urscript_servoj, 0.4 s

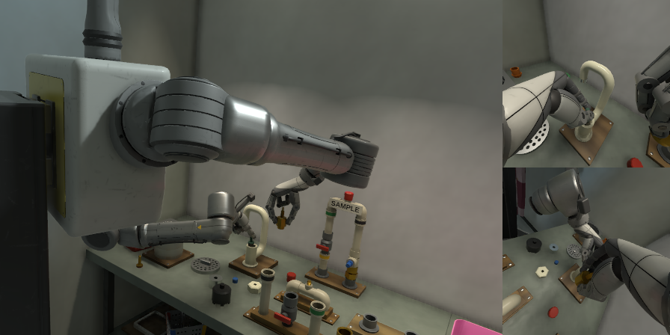R joints 76 22 -71 68 114 -71 -70, 637 59 208, -1 -1 -100, -54 84 0, 23, tips 15 30 134, 26 68 135, 7 70 135, -11 46 60. L joints 11 13 -41 103 -34 -86 129, 607 158 127, 63 -23 -74, -33 -94 0, 0, tips 17 -42 134, 17 -60 135, 7 -48 76, -11 -44 67. Torso joints 859. Base. Camera -203 -706 633, 65 72 -23, 75 -65 9
servoj([1.3271, 0.3819, -1.2455, 1.1815, 1.9819, -1.2354, -1.2303]) # right
rq_move(199) # right
set_thumb([0.015, 0.030, 0.134]) # right
set_index([0.026, 0.068, 0.135]) # right
set_middle([0.007, 0.070, 0.135]) # right
set_ring([-0.011, 0.046, 0.060]) # right
servoj([0.1943, 0.2342, -0.7152, 1.8001, -0.5929, -1.4938, 2.2467]) # left
rq_move(255) # left
set_thumb([0.017, -0.042, 0.134]) # left
set_index([0.017, -0.060, 0.135]) # left
set_middle([0.007, -0.048, 0.076]) # left
set_ring([-0.011, -0.044, 0.067]) # left
set_torso([0.859])
set_base([0.000, 0.000, 0.0000])

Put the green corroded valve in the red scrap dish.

servoj([1.3264, 0.3820, -1.2460, 1.1823, 1.9812, -1.2344, -1.2302]) # right
rq_move(236) # right
set_thumb([0.014, 0.050, 0.128]) # right
set_index([0.025, 0.059, 0.132]) # right
set_middle([0.007, 0.060, 0.131]) # right
servoj([0.1486, 0.2623, -0.6611, 1.9943, -0.6124, -1.6688, 2.1920]) # left
rq_move(254) # left
set_thumb([0.018, -0.057, 0.129]) # left
set_index([0.020, -0.045, 0.129]) # left
set_middle([0.007, -0.048, 0.071]) # left
set_ring([-0.011, -0.045, 0.063]) # left
set_torso([0.860])
